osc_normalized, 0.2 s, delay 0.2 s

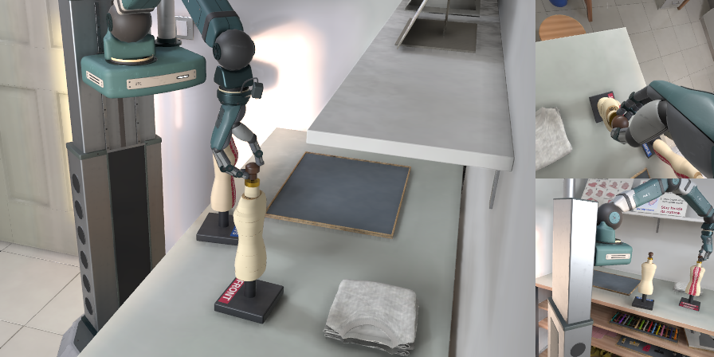R 700 -45 335, 26 54 -80, -34 -72 -60, 23, tips 15 29 124, 24 66 125, 7 68 125. Base. Camera 1679 -737 861, -73 55 -42, 59 81 3

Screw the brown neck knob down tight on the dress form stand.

[-0.008, 0.005, 0.000, 0.002, 0.002, -0.558, 0.83, 0.000, 0.000, 0.000, 0.000, 0.000, 0.000, 0.000, 0.000, 0.000, 0.000, 0.000, 0.000]
